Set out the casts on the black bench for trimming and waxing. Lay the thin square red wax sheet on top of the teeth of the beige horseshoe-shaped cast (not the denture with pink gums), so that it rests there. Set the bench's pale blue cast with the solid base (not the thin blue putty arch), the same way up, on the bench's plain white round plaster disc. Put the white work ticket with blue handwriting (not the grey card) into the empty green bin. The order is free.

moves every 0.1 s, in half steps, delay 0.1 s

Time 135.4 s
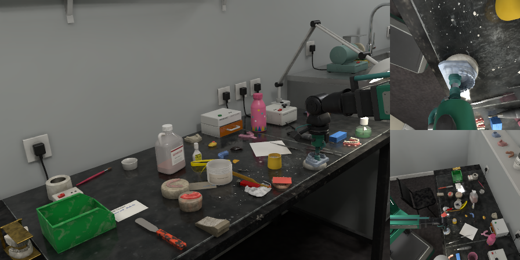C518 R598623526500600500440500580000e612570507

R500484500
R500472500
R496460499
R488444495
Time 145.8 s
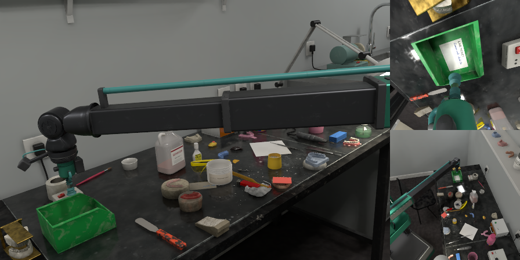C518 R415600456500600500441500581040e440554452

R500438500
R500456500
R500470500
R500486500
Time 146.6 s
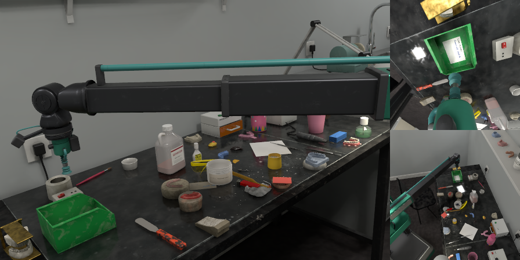C518 R415587456500600500441500581040e440540452

hold
hold
hold
hold
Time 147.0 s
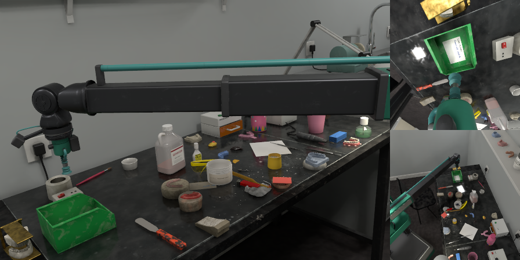C518 R415587456500600500441500581040e440540452

hold
hold
hold
hold
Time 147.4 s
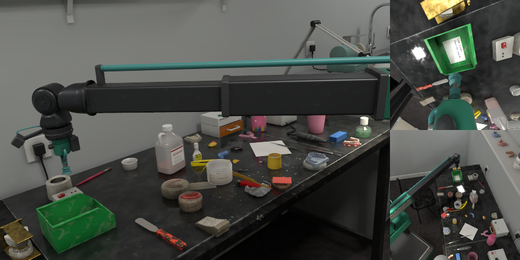C518 R415587456500600500441500581040e440540452

done
